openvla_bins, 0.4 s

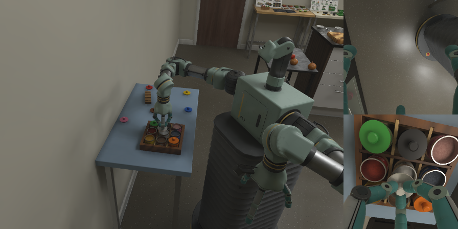R -47 57 1339, -4 83 56, 89 29 -36, 10, tips 0 -13 146, 11 6 145, -11 7 146. L 267 259 779, -4 82 57, -39 -54 75, 142, tips 0 82 147, 71 -41 147, -71 -41 147. Base. Camera 908, 4 -82 -57

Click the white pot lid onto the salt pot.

128 128 129 128 128 128 0 128 128 128 128 128 128 128 128 128 128 128 128 128 128 128 255 128 128 128 128 128 128 128 128 128 128 128 128
